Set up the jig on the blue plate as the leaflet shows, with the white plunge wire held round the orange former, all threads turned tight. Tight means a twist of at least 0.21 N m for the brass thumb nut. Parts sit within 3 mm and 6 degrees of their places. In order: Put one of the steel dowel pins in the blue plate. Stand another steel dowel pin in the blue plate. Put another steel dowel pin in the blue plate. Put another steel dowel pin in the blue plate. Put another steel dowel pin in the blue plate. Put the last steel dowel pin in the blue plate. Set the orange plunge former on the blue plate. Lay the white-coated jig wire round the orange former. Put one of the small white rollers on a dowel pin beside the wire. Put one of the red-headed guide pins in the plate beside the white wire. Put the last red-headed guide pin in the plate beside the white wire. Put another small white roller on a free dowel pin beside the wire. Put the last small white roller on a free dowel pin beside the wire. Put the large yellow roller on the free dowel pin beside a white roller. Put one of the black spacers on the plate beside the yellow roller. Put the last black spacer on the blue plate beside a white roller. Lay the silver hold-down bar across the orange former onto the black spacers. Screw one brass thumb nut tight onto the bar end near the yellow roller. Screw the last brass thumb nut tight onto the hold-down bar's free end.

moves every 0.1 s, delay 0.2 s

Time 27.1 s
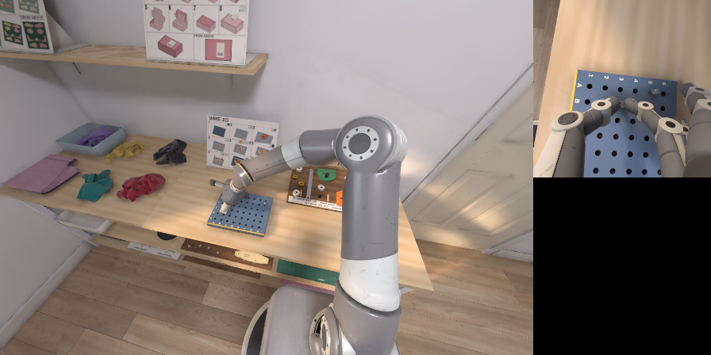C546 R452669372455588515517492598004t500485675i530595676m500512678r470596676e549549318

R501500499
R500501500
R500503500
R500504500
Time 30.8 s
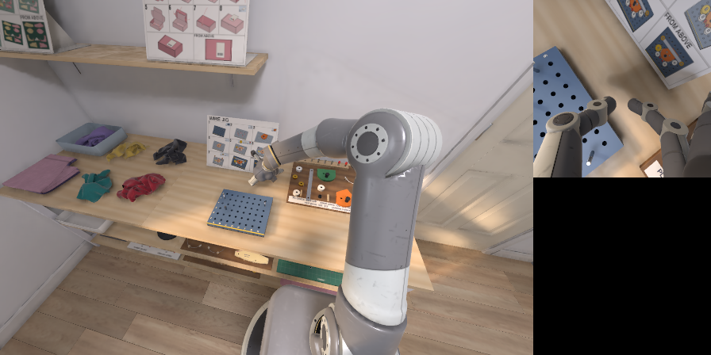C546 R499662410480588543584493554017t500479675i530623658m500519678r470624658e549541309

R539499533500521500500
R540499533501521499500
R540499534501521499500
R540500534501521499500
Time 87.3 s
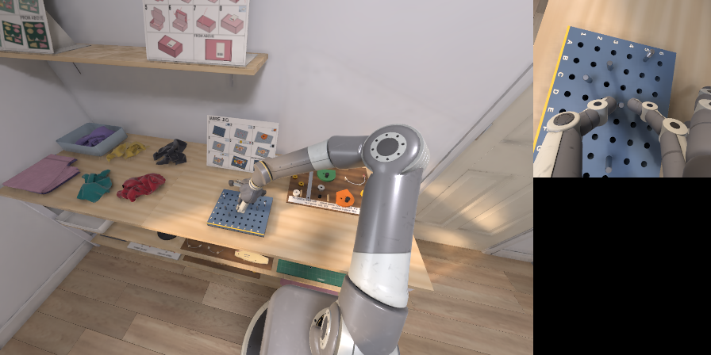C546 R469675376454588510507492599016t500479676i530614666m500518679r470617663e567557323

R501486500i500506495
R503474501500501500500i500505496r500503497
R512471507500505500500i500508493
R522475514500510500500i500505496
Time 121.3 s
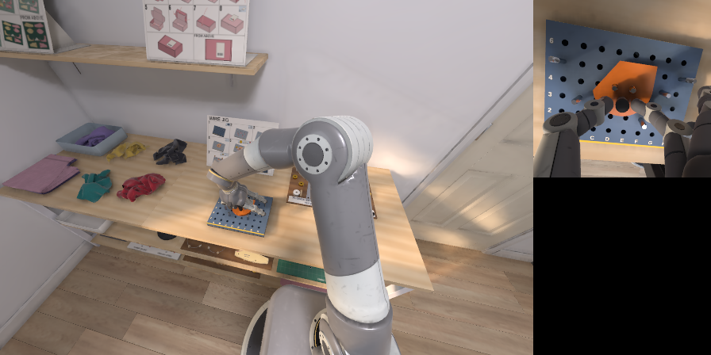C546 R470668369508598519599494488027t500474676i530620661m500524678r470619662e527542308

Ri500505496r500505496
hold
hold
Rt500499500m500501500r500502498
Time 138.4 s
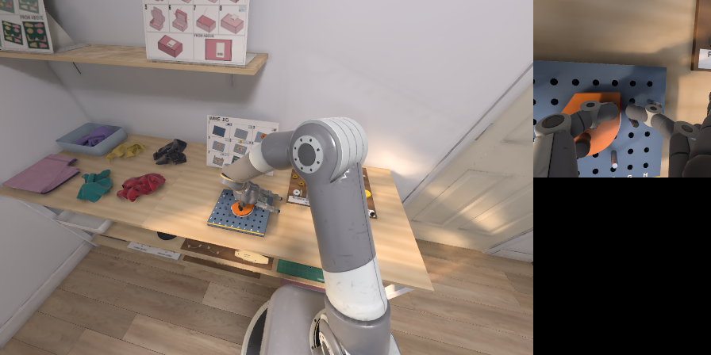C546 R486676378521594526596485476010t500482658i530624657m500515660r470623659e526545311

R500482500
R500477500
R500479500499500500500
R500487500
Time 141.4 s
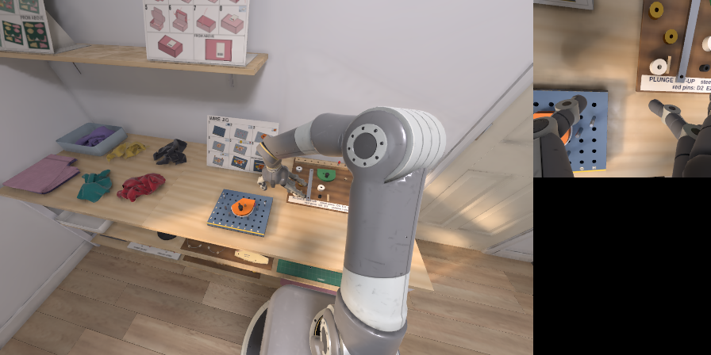C546 R520661389513598516597491479086t500437676i530624657m500547678r470623659e549538305

R530498510497500502500t500510500m500489500
R531499510497500502500t500510500m500495500
R531499510498500502500t500512500m500496500
R530499510498500502500t500512500
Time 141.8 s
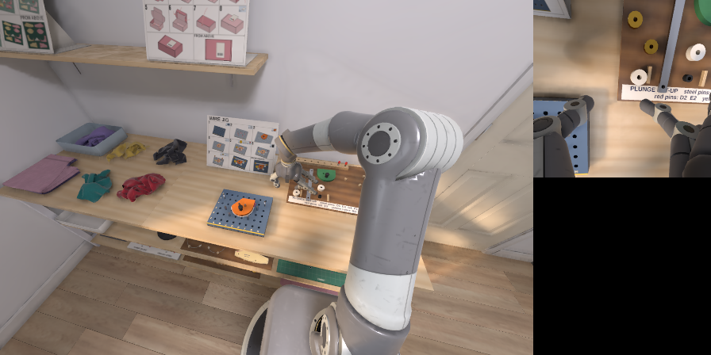C546 R533661393509599512598493480063t500448676i530624657m500534678r470623659e555540306

R530499510498500502500t500512500
R530500510497500502500t500502500m500495499e518508506
R531500510497500502500t500511498i500496504m500481495r500499501e519510507
R531499511498500502500t500502500i500501500m500499500r500502498e517509506
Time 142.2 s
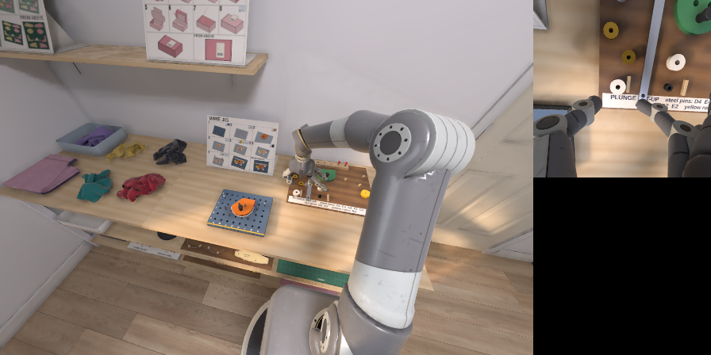C546 R545660397507599509598495480049t500460676i530624657m500532678r470623659e563542309

R530499510498500502500t500512498i500497503m500490497r500500499e515509506
R530499510498500501500t500501501i500501498m500511503r500503497e514510507
R530500510497500501500m500509502r500505496
R531500510497500502500i500504497r500503497
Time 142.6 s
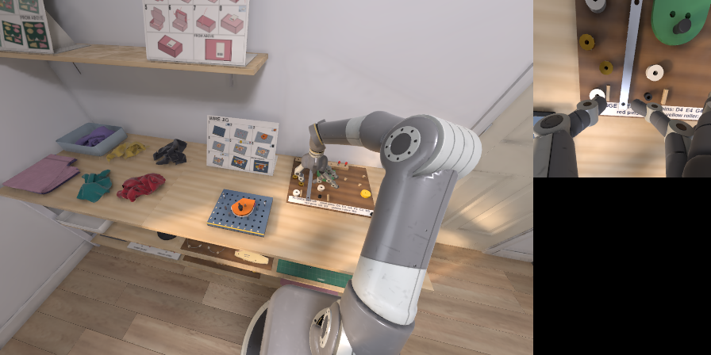C546 R558660402503600505598498481032t500467675i530622659m500522676r470620661e570547311

R530503510498500502500r500503497
R525509508498500502500i500504496
R518514506
R510512504
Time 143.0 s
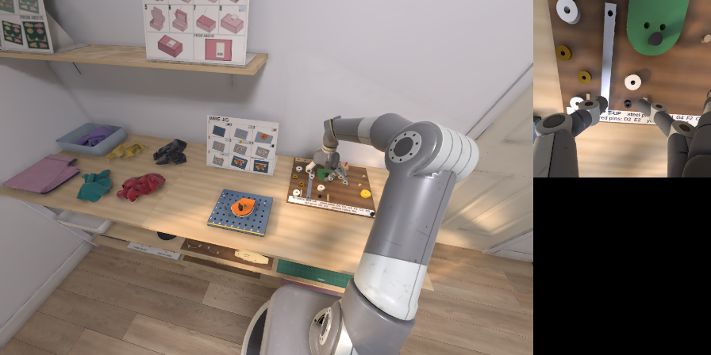C546 R571661406501600501598500481043t500466676i530624657m500532678r470624658e576553315

R503508501500500500500
R500505500
R500505500
R500506500
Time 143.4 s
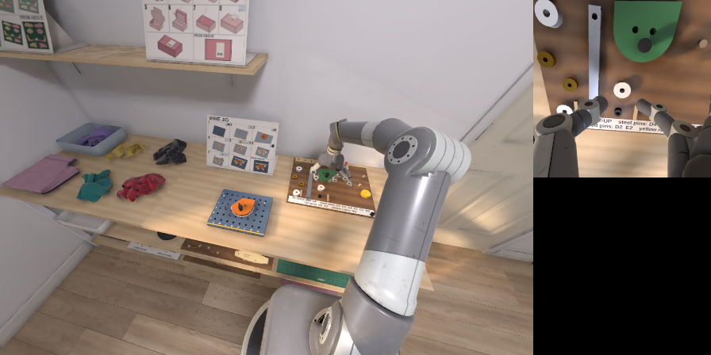C546 R575666407499600500598501481043t500466676i530625656m500532678r470624657e577555317

R500506500
R500505500
R500505500
R500505500
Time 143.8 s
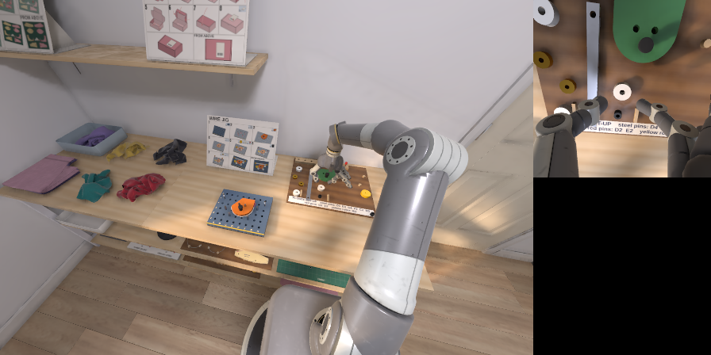C546 R575668407500600500598500481043t500466676i530625656m500532678r470624657e578556318

R500506500
R500505500
R500505500
R500505499
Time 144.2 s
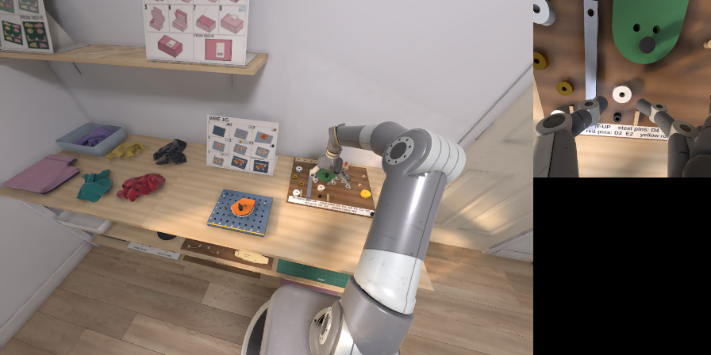C546 R575671407500600500598500481043t500466676i530625656m500532678r470624657e578557319

R499506499
R500506500
R500505500
R500503500
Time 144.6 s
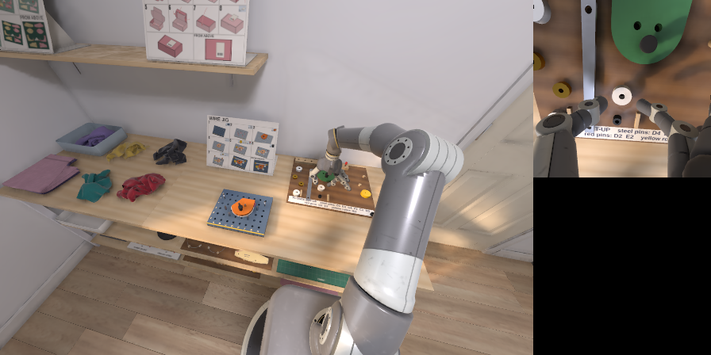C546 R575673407500600500598500481043t500466676i530625656m500532678r470624657e578558320

hold
hold
hold
R500504500
R500508500
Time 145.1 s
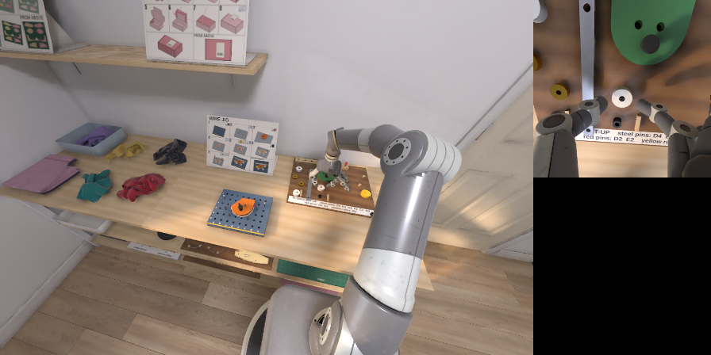C546 R575674407500600500598500481043t500466676i530625656m500532678r470624657e578558320

R500510500
R500510500
R500507500
R500504500
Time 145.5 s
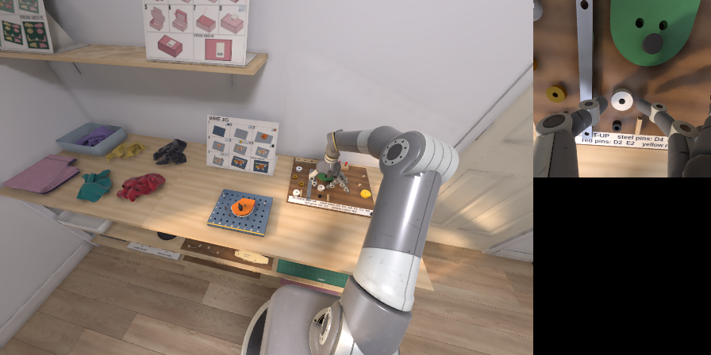C546 R575678407500600500598500481043t500466676i530625656m500532678r470624657e578560321

R501502500e504502500
hold
hold
Rt500505500m500496500
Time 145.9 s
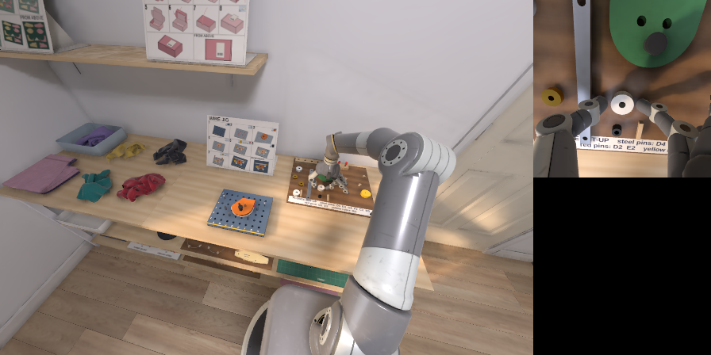C546 R575680407500600500598500481043t500465676i530625656m500532678r470624657e579561322

Rm500495500
Rt500505500
Rt500505500m500495500
Rt500505500m500495500
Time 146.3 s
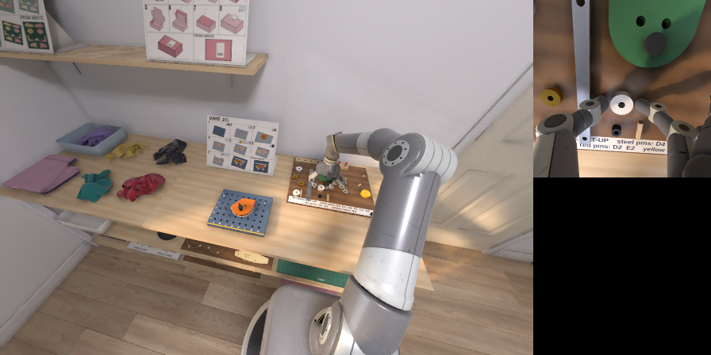C546 R575680407500600500598500481036t500469676i530625656m500528678r470624657e579561322

Rt500505500m500495500
Rt500503499i500499501m500496499r500499501
Rt500506498i500495505m500491497r500495505
Rt500509497i500493506m500486495r500493506
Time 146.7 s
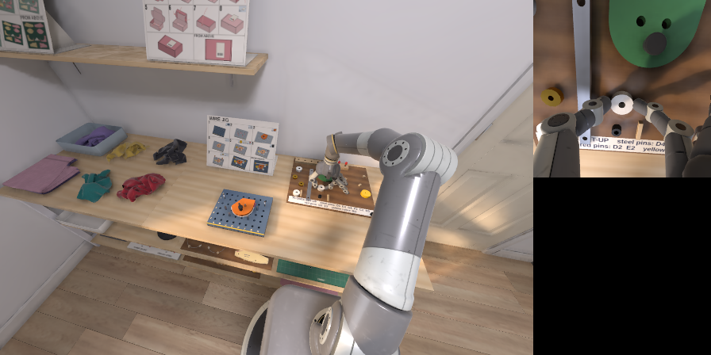C546 R575679407499600500598501481031t500472676i530625656m500526678r470624657e579561322

Rt500510497i500493506m500486495r500493506
Rt500511497i500492506m500485495r500492506
Ri500492506r500492506
Ri500492506r500492506
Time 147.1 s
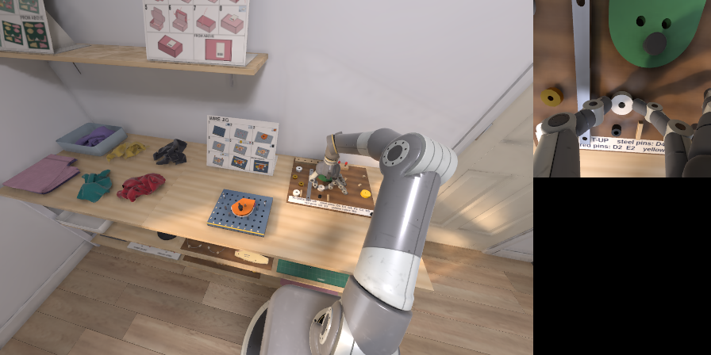C546 R575680407499600500598501481029t500472676i530618663m500525678r470617663e579561322

Rt500510497i500492505r500492505
R499498500i500492505r500493504
R495488498i500493504
R488477496i500493504r500494503
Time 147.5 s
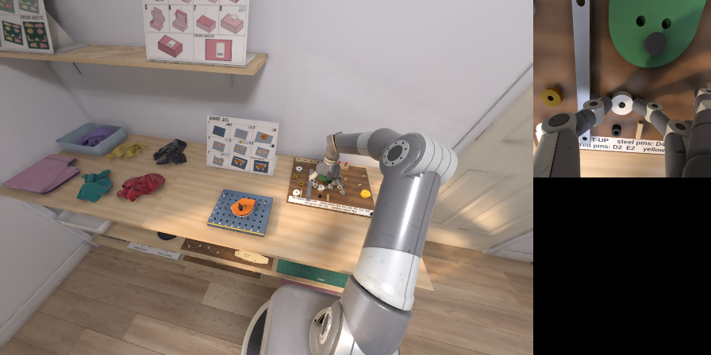C546 R575679407499600500598501481029t500473676i530608670m500525678r470607671e579561321

R476476491500501500500
R464483487i500496502r500494503
R456490484500501500500
R454493482500502500500i500497501r500496502e482485492
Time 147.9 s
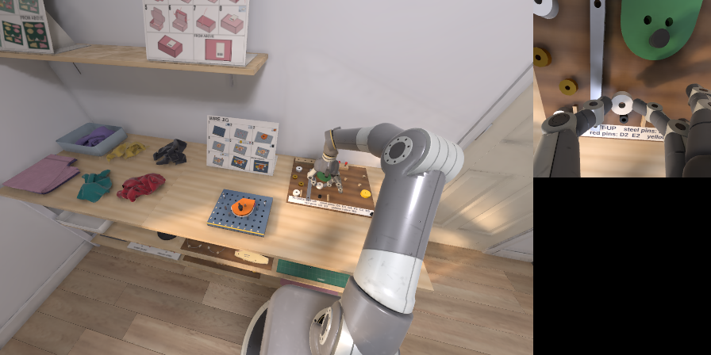C546 R567671404499600500598501480029t500473676i530600674m500525678r470601674e574554317

R453495482499502500500e483488493
R452495482i500497501r500497501e482489494
R452495482500501500500e481489494
R452495482500502500500
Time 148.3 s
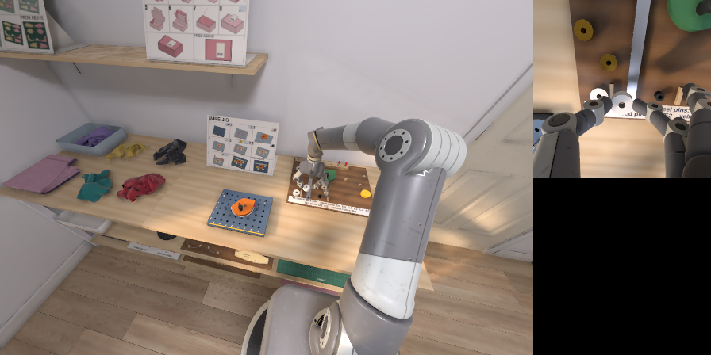C546 R547668397500600500598500478029t500473676i530597675m500525678r470597676e566547314

R453496482
R453496482499501500500
R453495482500502500500
R453495482500502501500
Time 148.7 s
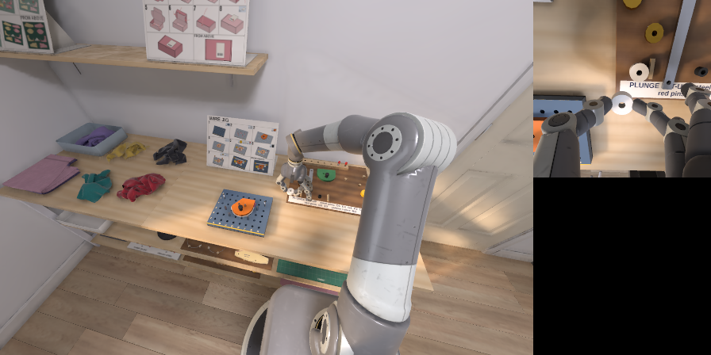C546 R526666388500600500597500476029t500473676i530596676m500525678r470595676e556543311

R452496482e484497498
R453495483500501500500e483499499
R453495482500502500500
R452495482
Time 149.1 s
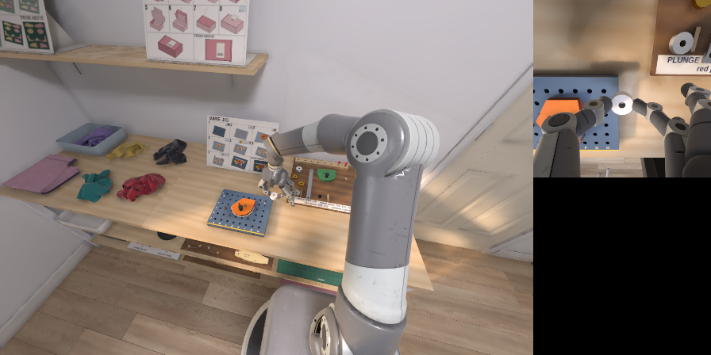C546 R504664380500600500596500473029t500473676i530596676m500525678r470595676e548542310

R453496482500501501500
R453496482500502501500
R453496482
R454497483500501500500
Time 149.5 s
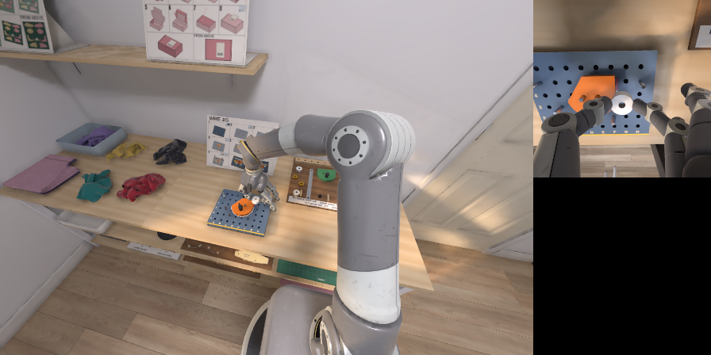C546 R480662371500600500595500470029t500473676i530596676m500525678r470595676e538541309

R457501484500501500500e480507505
R462506486500501500500e482509507
R473515489
R484519494500501501500
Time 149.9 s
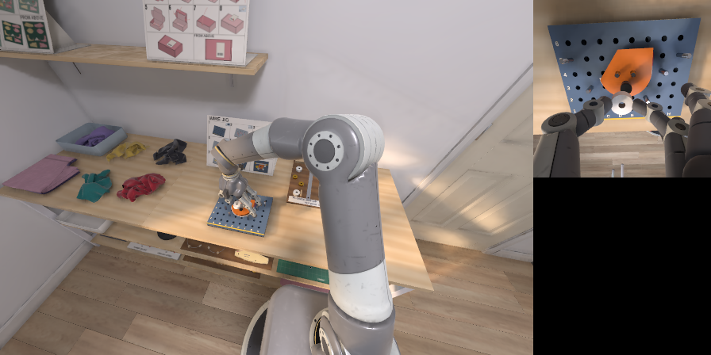C546 R463662365500600500595500469029t500473676i530596676m500525678r470595676e528544311

R494513498
R500504499
hold
hold
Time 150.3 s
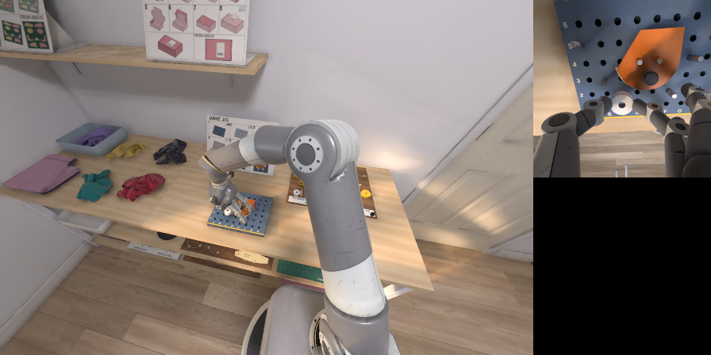C546 R457668363500600500595500468029t500473676i530596676m500525678r470595676e525547313

R500501501
R500502501
R500503500
R501504500
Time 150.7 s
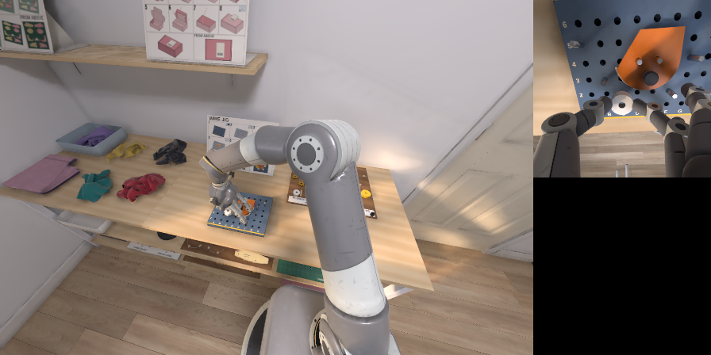C546 R457669363499600500595500468029t500473676i530596676m500525678r470595676e525547313

R501506500
R500507500
R500508500
R500508500
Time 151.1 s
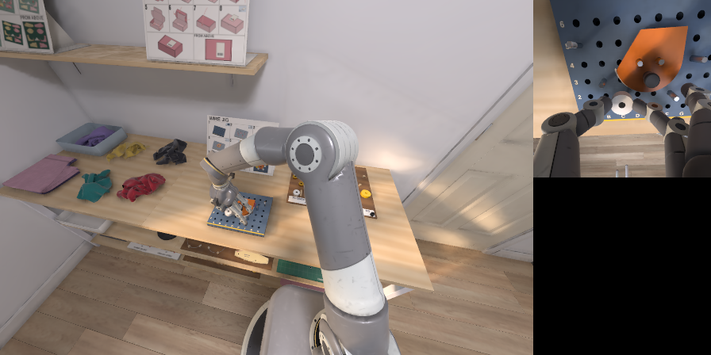C546 R457671363500600500595500468029t500473676i530596676m500525678r470595676e525548314

R500508500
R500507500
R500505500
hold
